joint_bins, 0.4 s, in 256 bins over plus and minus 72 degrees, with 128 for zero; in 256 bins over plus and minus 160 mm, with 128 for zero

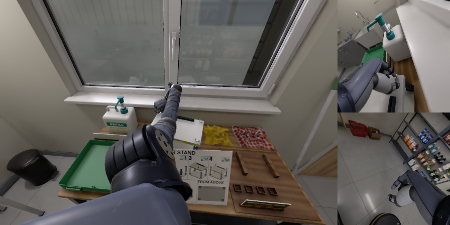R joints 88 9 -101 71 70 -110 142, 588 -104 307, 0 -1 -100, 13 -99 1, 7, tips 15 31 125, 16 62 125, 6 44 75, -9 41 66, -21 39 59. L joints 29 44 48 47 -36 -104 106, 239 792 218, 1 13 -99, 99 -12 -1, 7, tips 15 -31 125, 15 -62 125, 6 -43 74, -10 -40 66, -22 -39 59. Torso joints 834. Base. Head 72 39. Camera 78 83 796, 24 74 -63, 95 -31 0

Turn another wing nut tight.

128 128 128 127 128 128 128 18 128 128 128 128 128 128 128 128 128 128 128 128 128 128 128 91 117 137 171 161 153 64 15 128 128 128 128 128 128 128 128 128 128 128 128 128 128 128 128 128 128 128 128 128
